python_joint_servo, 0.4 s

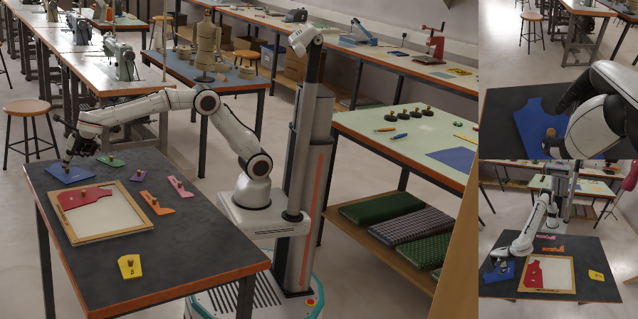R joints -2 34 72 -74 86 108, 781 -153 865, 42 -17 -89, -30 -95 4, 25, tips 21 34 177, 21 100 178, 9 62 105, -14 57 94, -30 55 85. Torso joints 294. Base. Camera 753 1751 1711, -31 -86 -40, -95 30 8
arm.servo_j([-0.036, 0.590, 1.252, -1.284, 1.496, 1.889])
arm.gripper.move(0.025)
arm.move_thumb(0.021, 0.034, 0.177)
arm.move_index(0.021, 0.100, 0.178)
arm.move_middle(0.009, 0.062, 0.105)
arm.move_ring(-0.014, 0.057, 0.094)
arm.move_little(-0.030, 0.055, 0.085)
torso.move(0.294)
base.move(0.000, 0.000, 0.000)

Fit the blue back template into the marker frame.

arm.servo_j([-0.038, 0.610, 1.281, -1.281, 1.457, 1.944])
arm.gripper.move(0.020)
arm.move_thumb(0.021, 0.040, 0.176)
arm.move_index(0.021, 0.096, 0.178)
arm.move_middle(0.009, 0.061, 0.105)
arm.move_little(-0.029, 0.055, 0.085)
